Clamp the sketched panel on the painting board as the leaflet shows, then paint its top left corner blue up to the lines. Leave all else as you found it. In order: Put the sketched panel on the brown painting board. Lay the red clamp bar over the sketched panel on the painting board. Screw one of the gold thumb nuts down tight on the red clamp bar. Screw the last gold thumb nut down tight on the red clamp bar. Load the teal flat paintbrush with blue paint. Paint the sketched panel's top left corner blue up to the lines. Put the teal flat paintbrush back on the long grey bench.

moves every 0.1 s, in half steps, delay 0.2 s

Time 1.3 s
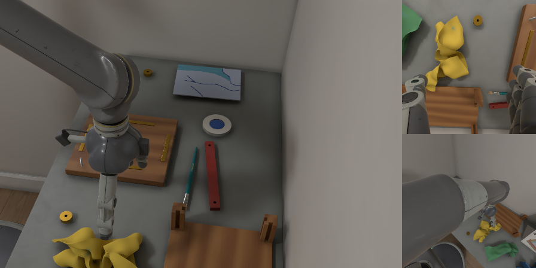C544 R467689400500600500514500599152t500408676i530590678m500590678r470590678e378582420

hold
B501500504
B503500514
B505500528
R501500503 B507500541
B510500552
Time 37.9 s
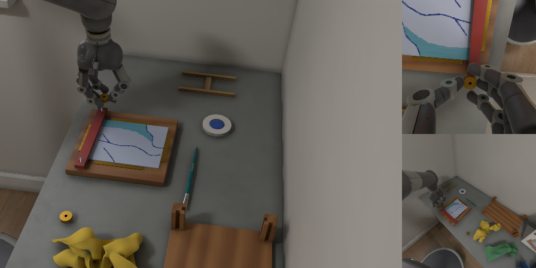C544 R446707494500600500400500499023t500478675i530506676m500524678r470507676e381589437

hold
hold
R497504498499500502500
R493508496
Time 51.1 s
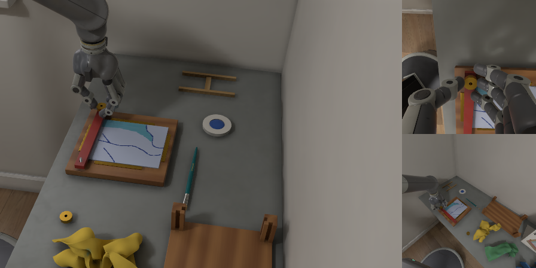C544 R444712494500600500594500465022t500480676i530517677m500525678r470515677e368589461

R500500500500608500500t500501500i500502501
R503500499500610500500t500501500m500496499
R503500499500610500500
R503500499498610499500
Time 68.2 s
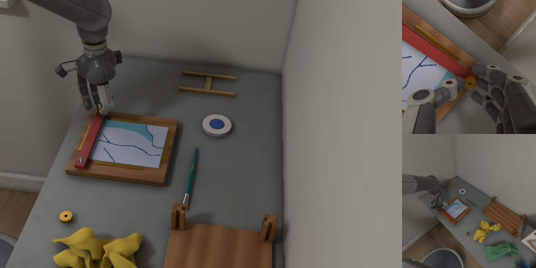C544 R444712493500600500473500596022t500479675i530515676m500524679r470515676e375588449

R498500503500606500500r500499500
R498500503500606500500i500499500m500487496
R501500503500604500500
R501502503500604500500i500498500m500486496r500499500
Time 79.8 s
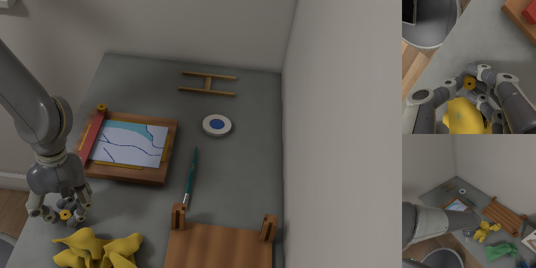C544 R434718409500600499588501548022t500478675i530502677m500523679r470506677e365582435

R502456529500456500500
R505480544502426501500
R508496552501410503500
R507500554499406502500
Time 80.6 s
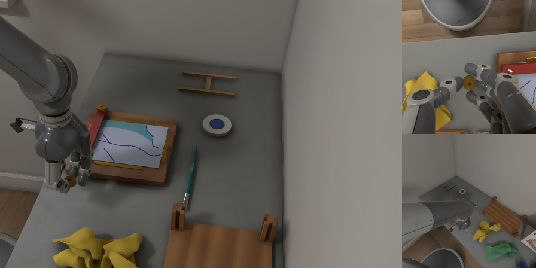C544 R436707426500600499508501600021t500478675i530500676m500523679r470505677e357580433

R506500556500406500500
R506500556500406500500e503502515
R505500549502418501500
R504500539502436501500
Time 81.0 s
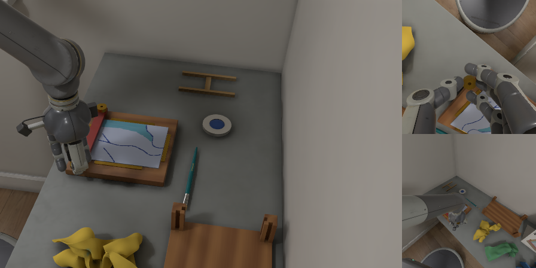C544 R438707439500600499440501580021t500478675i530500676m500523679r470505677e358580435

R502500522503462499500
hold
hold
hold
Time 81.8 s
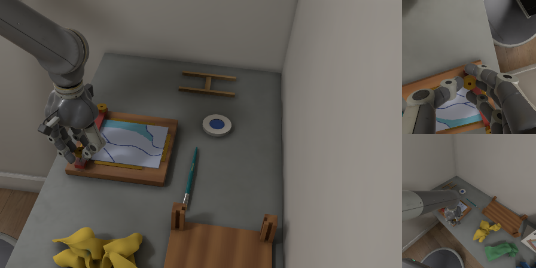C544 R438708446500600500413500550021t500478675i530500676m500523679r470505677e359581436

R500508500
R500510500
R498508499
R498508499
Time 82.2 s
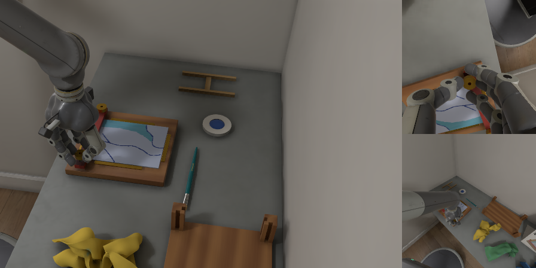C544 R438710446500600500413500550021t500478675i530500676m500523679r470505677e360581437

R500510500
R500512500
R500506500
hold
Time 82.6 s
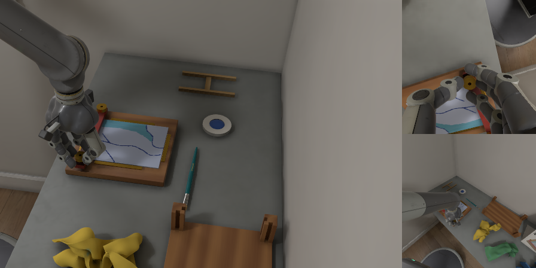C544 R438712446500600500413500550021t500478675i530500676m500523679r470505677e361581437

hold
R500500500498542499500
R498500499498584499500
R498502499500598500500
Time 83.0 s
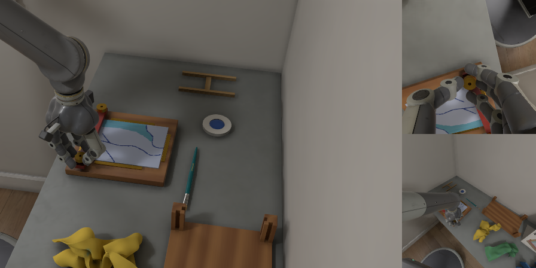C544 R438712446500600500421500561021t500478675i530500676m500523679r470505677e361581438

R500502500500598500500
R499500502500600500500
R499500502500600500500e497502517
R499500502500598500500
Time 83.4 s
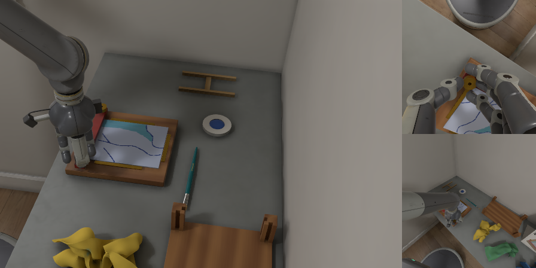C544 R438712446500600500484500599021t500478675i530500676m500523678r470505677e361581439

R499500502500598500500
R500500500500598500500
R499502502500600500500
R499500502500602500500
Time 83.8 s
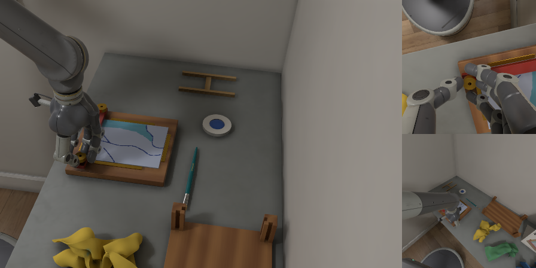C544 R438712446500600500548500588021t500478675i530500676m500523678r470505677e360582442

R500500500500604500500
R502502501500604500500e500504525
R502500501500604500500
R502500501500602500500
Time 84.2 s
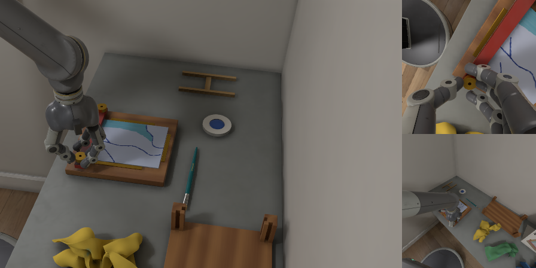C544 R438712446500600500596500528021t500478675i530500676m500523678r470505677e360582444

R502500501500602500500
R502500501500606500500e498510533
R502500501500608500500t500505499m500490497
R503500499500610500500
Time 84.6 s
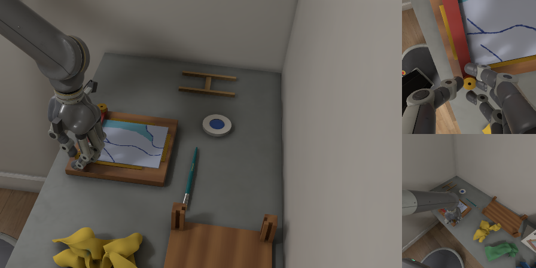C544 R438712447500600500582500442021t500478675i530500676m500522678r470505677e359584452

R501500498500612500500
R501502498500614500500e497522560
R501502498500614500500
R501500498500612500500
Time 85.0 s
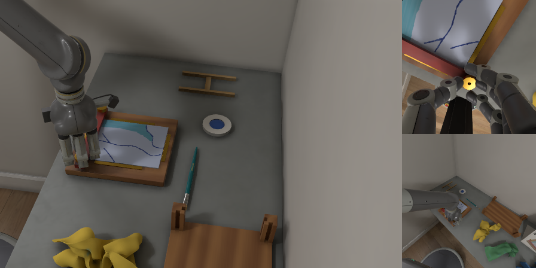C544 R438712446500600500510500400021t500477676i530500676m500522678r470505677e358587462

R501500498500614500500
R501502498500614500500
R501502498500612500500
R499500497499612502500
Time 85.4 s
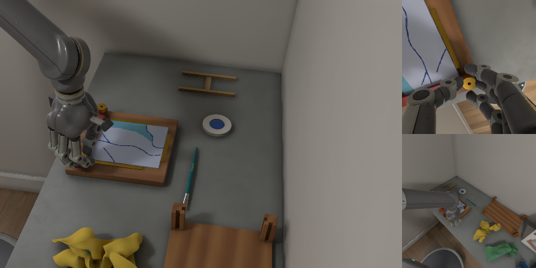C544 R439712446500600500430500429021t500478676i530500676m500522678r470505677e358595478

R499502497499614502500
R498502499500614500500
R498500499500612500500
R498502499500612500500
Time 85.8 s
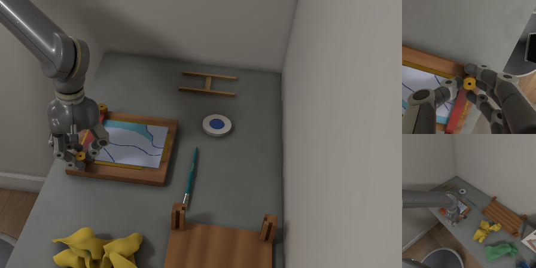C544 R438712446500600500400500508021t500478676i530500676m500522679r470505677e359610495

R498502499500612500500
R498500499502606501500
R499502497502598501500
R501502498502564501500
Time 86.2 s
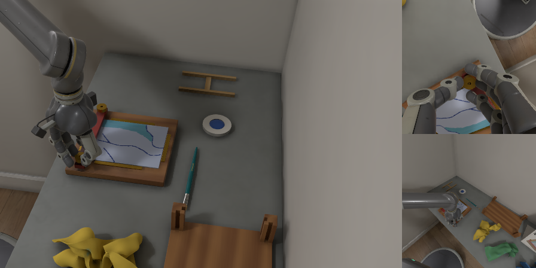C544 R438712446500600500440500580021t500477676i530500676m500522679r470505677e362629508

R500500500499524502500
hold
hold
Rm500491498r500499500
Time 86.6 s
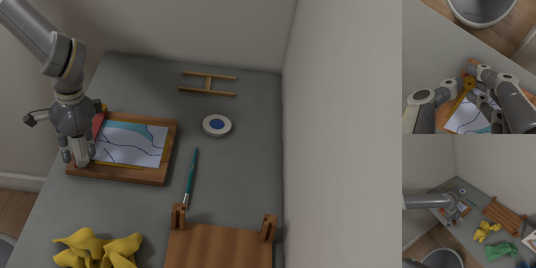C544 R438712446500600500466500594021t500478676i530500676m500522679r470505677e363636510

Rt500502499m500496499
Rt500499500m500501500r500501500
Rt500498500i500502500m500502500r500503500
Rt500497500i500504500m500503500r500504500
Rt500496500i500505500m500504500r500505500
Rt500490500i500519502m500509500r500516501
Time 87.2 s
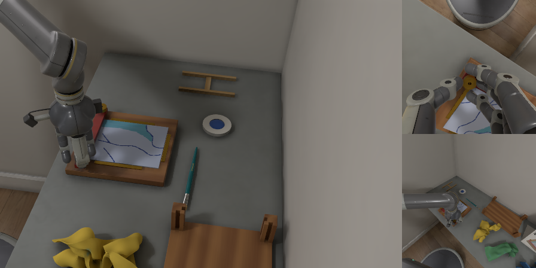C544 R438712446500600500465500594026t500476676i530502676m500525679r470507677e364635510

Ri500518501m500508499r500516501
Rt500495500i500517501m500504499r500518501
Ri500515501m500499499
hold
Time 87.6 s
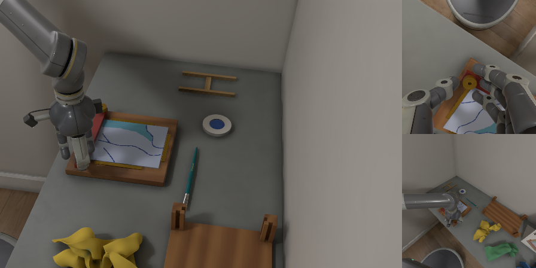C544 R438712446500600500465500594041t500468676i530519677m500532678r470523678e364635510

Rr500503500
R500500500500498500500
R501500498500462500500m500499500
R501500498500416500500
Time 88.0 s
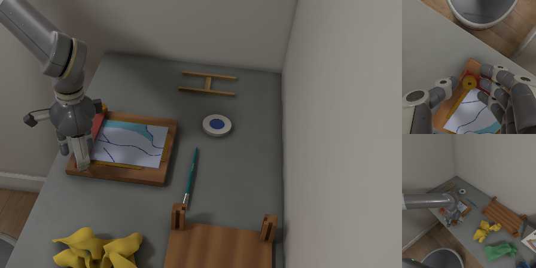C544 R438712446500600500465500594040t500468676i530529678m500531678r470529678e364635510

R501500498502392501500
R502498501500386500500e483412447
R503498502500386500500
R502498501500386500500
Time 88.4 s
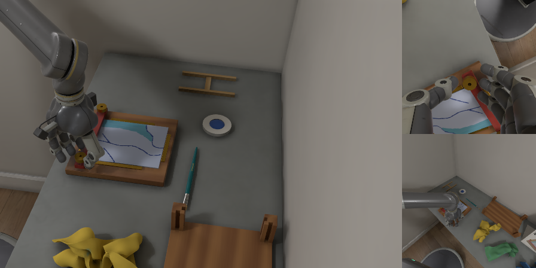C544 R438712445499600500410499544039t500468676i530529678m500530678r470529678e361619502

R502500501501388498500
R501500503501388498500
R499498502498388499500
R499498502498388499500
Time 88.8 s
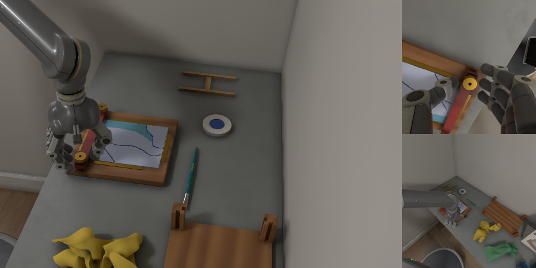C544 R439712446500600500409500460039t500468676i530529678m500530678r470529678e359603487

R499500502500388500500
R499500502500388500500
R499498502500388500500
R499498502500388500500
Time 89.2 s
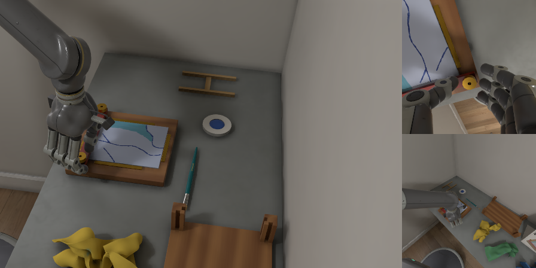C544 R439712446500600500462500408039t500468676i530529678m500530678r470529678e358593475

R499500502502388501500
R497500501502388501500
R498498499500388500500
R498498499500392500500
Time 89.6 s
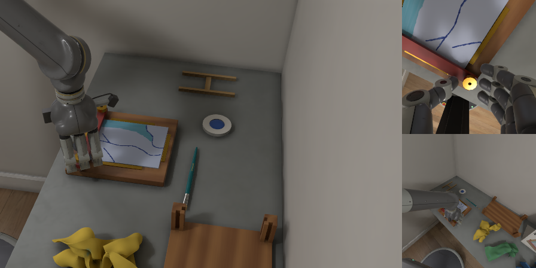C544 R438712447500600500546500411039t500468676i530529678m500530678r470529678e359586459

R498500499500394500500
R498500499500392500500
R498500499500394500500
R498500499500396500500e502496485
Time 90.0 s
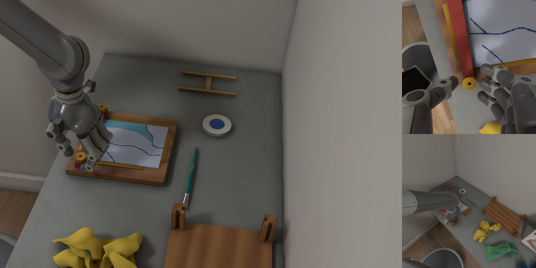C544 R438712446500600500597500475039t500468676i530529678m500530678r470529678e359583449

R498500499500398500500
R499500497500398500500
R500500496500398500500
R501500498500400500500
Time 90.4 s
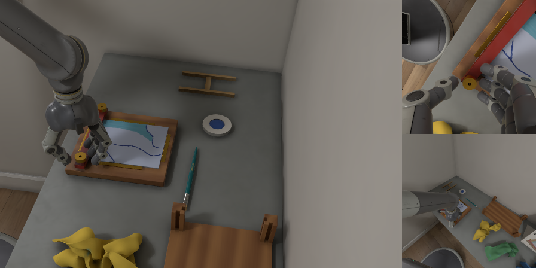C544 R438712446500600500580500560039t500468676i530529678m500530678r470529678e360582444

R500500500499400502500
R501500498499402502500
R502500497500402500500
R501498498500402500500
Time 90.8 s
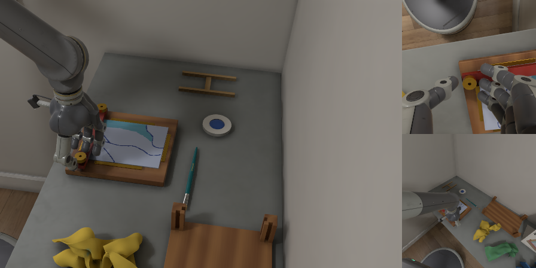C544 R438712446500600500515500599039t500468676i530529678m500530678r470529678e361582441

R501498498500402500500
R503500499500402500500
R502502501500402500500e503502499
R502500501500408500500
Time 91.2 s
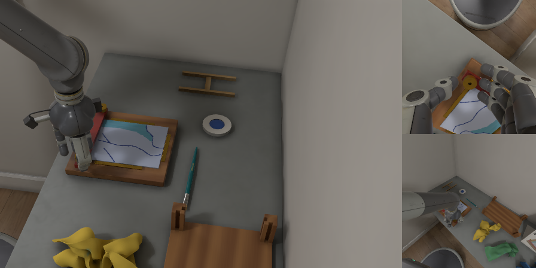C544 R438712445500600500443500582039t500468676i530529678m500530678r470529678e361581438

R500500500500444500500
R501500498500482500500
R500500500
hold
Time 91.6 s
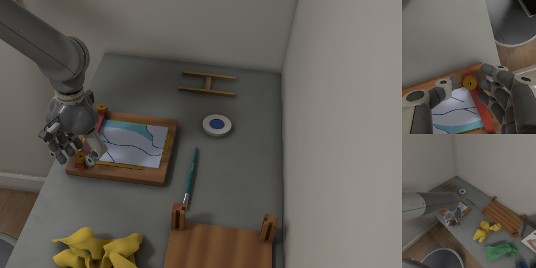C544 R438712445500600500413500550039t500468676i530529678m500530678r470529678e361581438

Rt500505500i500496500m500496500r500496500
Rt500508499i500494500m500493500r500494500
Rt500504499i500499500m500499500r500499500
Rt500503500i500498500m500498500r500498500
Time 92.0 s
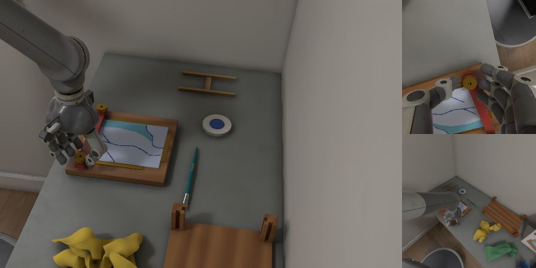C544 R438712445500600500413500550036t500469676i530528678m500528678r470528678e361581438

Rt500504500i500495500m500495500r500496500
Ri500495500m500495500
Rt500505500i500495500m500495500r500496500
Rt500501500i500501500m500499500r500501500
Rt500504499i500499500m500497499r500499500
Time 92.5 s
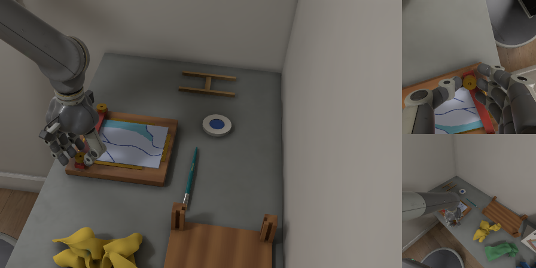C544 R438712446500600500413500550025t500475676i530523678m500524678r470523678e361581438

Rt500507497i500497499m500495498r500497499
R500500500500506500500t500509497m500494498
R498500499500542500500t500510497i500495499m500492498r500495499
R498500499500580500500t500509497
R496500500500596500500i500497499
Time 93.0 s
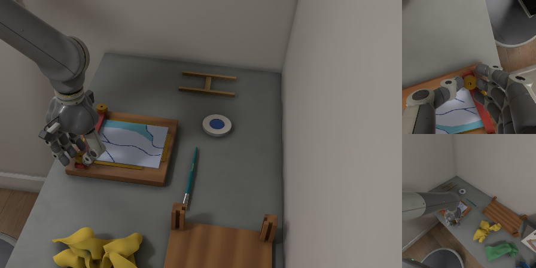C544 R438712445500600500417500555022t500478675i530519677m500524678r470520677e361581438

R496500500500598500500m500491498r500498500
R495500502500598500500t500507498
R496500503500600500500
R496500503500600500500
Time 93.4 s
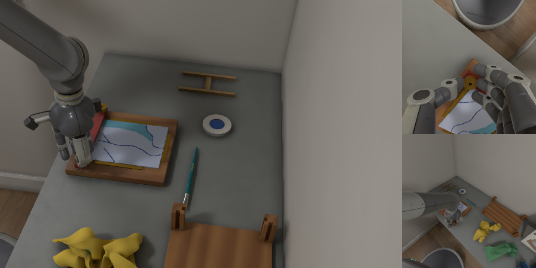C544 R438712445500600500465500594022t500479675i530516676m500524678r470517677e361581439

R496500503500598500500t500506498i500500501r500501500e496502516
R496500503500598500500t500505498i500501500m500493498
R498500503500598500500t500504499i500501501r500502500
R498500503500598500500m500493498
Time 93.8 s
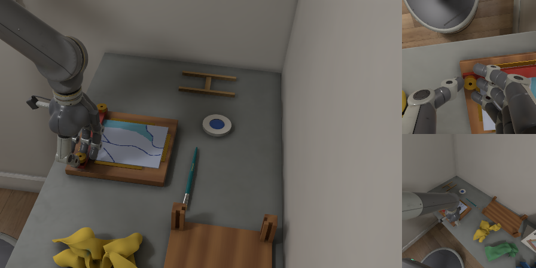C544 R437712446500600500540500592022t500479675i530516676m500524679r470516677e360582441

R498500503500600500500t500503499
R499500502500602500500i500501500m500492498
R501500503500602500500m500493498e498504524
R501500503500604500500
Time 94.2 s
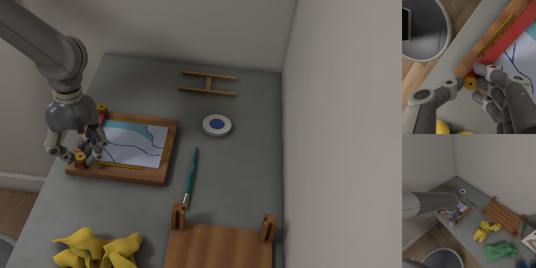C544 R437712446500600500595500530022t500479675i530517677m500524679r470518677e359582445

R501500503500604500500
R502500501500604500500m500491498
R502500501500608500500t500504499i500499500e498510537
R502500501500610500500
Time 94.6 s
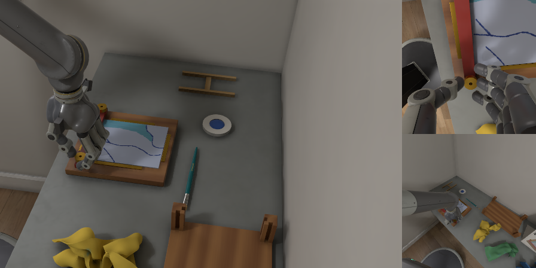C544 R437712447500600500593500462022t500479675i530518677m500525679r470518677e359583449

R502500501500612500500m500491497
R501500498500614500500t500503499m500492498
R501502498500614500500e496524564
R501502498500614500500t500503499i500501500m500493498
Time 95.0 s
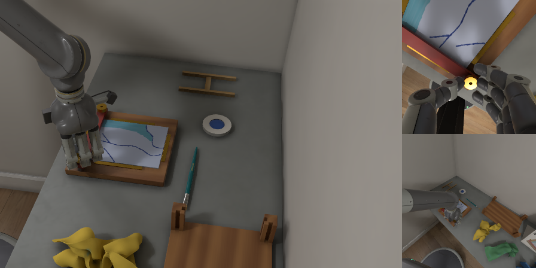C544 R438712447500600500523500403022t500479675i530517677m500524679r470518677e358586461

R501500498500614500500t500502499
R499500497500612500500
R499502497500612500500
R499502497500614500500t500504499m500492498
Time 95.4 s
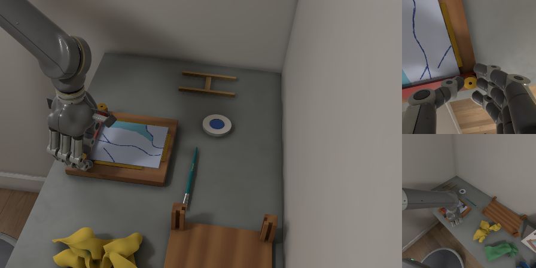C544 R439712446500600500440500420022t500479676i530517677m500524679r470518677e358594476

R499500497499614502500t500505499i500499500
R499500497499614502500t500506498r500499500
R499502497500612500500
R497502498500612500500
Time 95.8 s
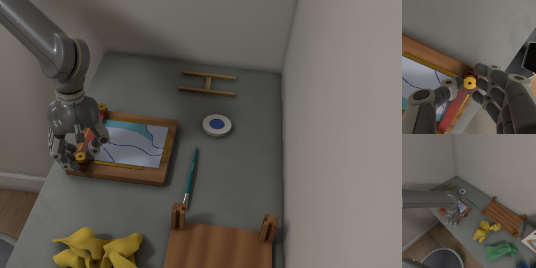C544 R439712446500600500400500495022t500478676i530517677m500523679r470518677e359609494

R497500498500610500500t500504499
R497500498500592500500r500501501e512562536
R498500499502572501500m500493498
R498500499502564501500t500504499i500501500m500494498
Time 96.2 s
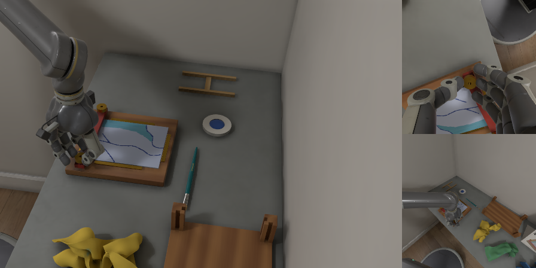C544 R438712446500600500429501571022t500478676i530517677m500523679r470517677e361625506

R498502499499550502500t500503499e512552523
R498500499500524500500
Rt500502499r500501500
Rm500495498
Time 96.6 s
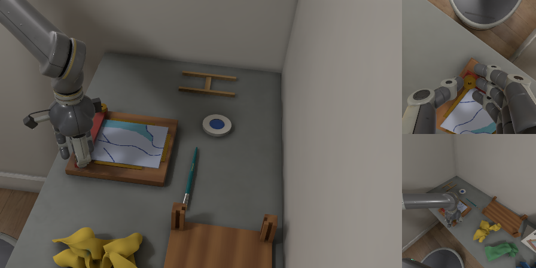C544 R438712446500600500465500594022t500478676i530517677m500523679r470518678e363635510

Rt500503499m500494498
Rt500502500m500497499
Rt500501500m500499500r500499500
Rt500499500i500501500m500501500r500501500
Rt500497500i500503500m500503500r500503500
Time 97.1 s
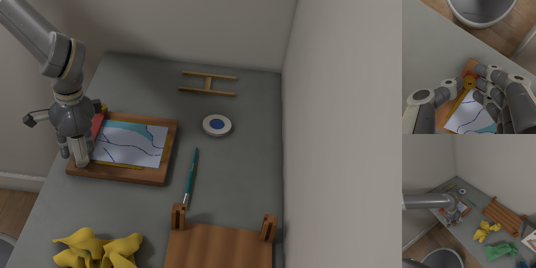C544 R438712445500600500465500594024t500477676i530518677m500525679r470519678e363634510

Rt500495500i500505500m500504500r500504500
Rt500492500i500508500m500507499r500508500
Rt500493500i500509501m500505500r500508501
Rm500502499r500507500
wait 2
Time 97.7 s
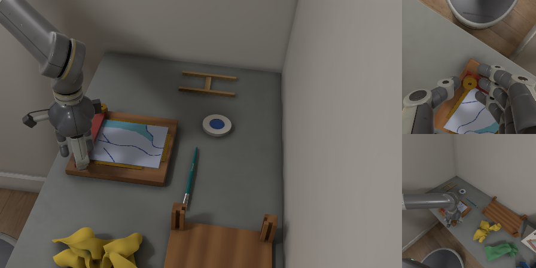C544 R438712445500600500465500594037t500470676i530526678m500530679r470527678e363634510

R500500500500478500500i500502500
R503500499499432502500i500501500
R503500499499398502500
R503500499500388500500
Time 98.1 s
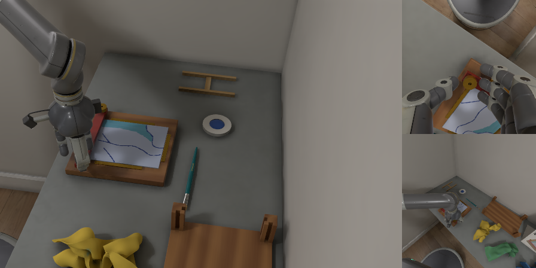C544 R438712445500600500459500591038t500469676i530529678m500530678r470529678e363633509

R502500501501388498500
R503498504501388498500
R503498504500386500500
R501498503498388499500
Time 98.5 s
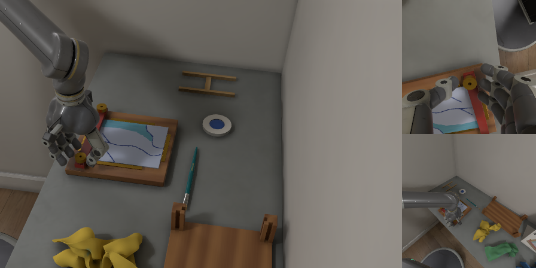C544 R438712446500600500402500522038t500469676i530529678m500530678r470530678e360612496

R501500503498388499500e491430426
R498500503500388500500
R499498502500388500500
R498498503500388500500
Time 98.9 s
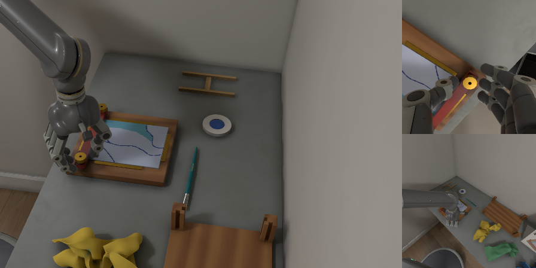C544 R439712446500600499421499439038t500468676i530529678m500530678r470530678e358597480

R498500503500388500500
R497500501500388500500
R497498501502388501500
R497498501502388501500
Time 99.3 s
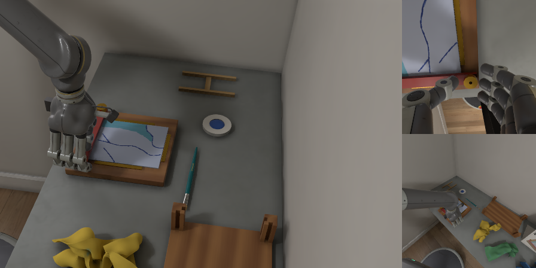C544 R438712447500600499496499400038t500468676i530529678m500530678r470530678e358588464

R497500501500388500500
R496500500500390500500
R497500498500392500500e500492468
R497500496500396500500
